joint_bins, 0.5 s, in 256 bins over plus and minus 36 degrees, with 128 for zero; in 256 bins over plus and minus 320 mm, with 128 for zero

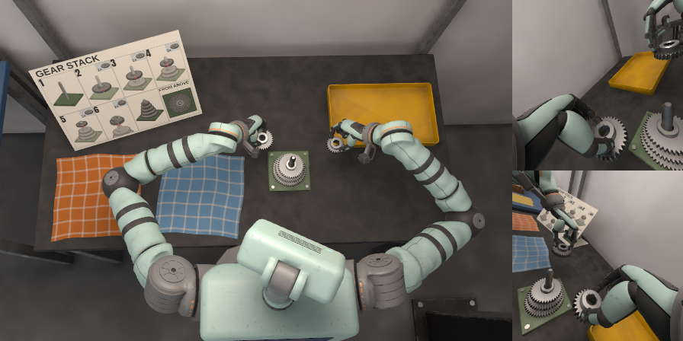R joints 40 66 -16 121 109 -85 52, 452 -196 199, -17 29 -94, 87 50 0, 20, tips 13 17 105, 14 62 106, 6 38 53. L joints 68 46 -52 113 79 -78 82, 489 12 156, -14 -31 -94, -91 41 0, 17, tips 13 -17 104, 14 -55 105, 6 -38 53. Torso joints 226. Base. Camera 43 64 1399, 27 -3 -96, -3 -100 2

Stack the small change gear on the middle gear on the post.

128 128 128 128 128 128 128 16 128 128 128 128 128 128 128 128 128 161 96 120 126 155 118 120 4 128 128 128 128 128 128 128 128 128 128 128 128 128
